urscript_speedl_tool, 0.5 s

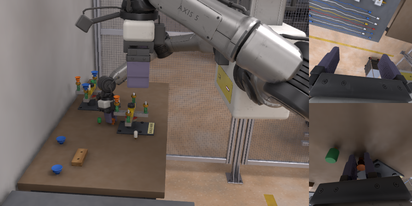R -182 720 1438, 13 98 -12, 68 0 73, 20. L -24 205 618, 0 100 0, -4 0 100, 94. Base. Camera 1592, 1 40 92, 100 -4 0

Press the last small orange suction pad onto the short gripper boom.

speedl(in_tool([-0.011, 0.000, -0.104, 0.00, 0.00, 0.00]), a=5) # right
rq_move(254) # right
speedl(in_tool([0.000, 0.000, 0.000, 0.00, 0.00, 0.00]), a=5) # left
rq_move(0) # left
set_base([0.000, 0.000, 0.000])
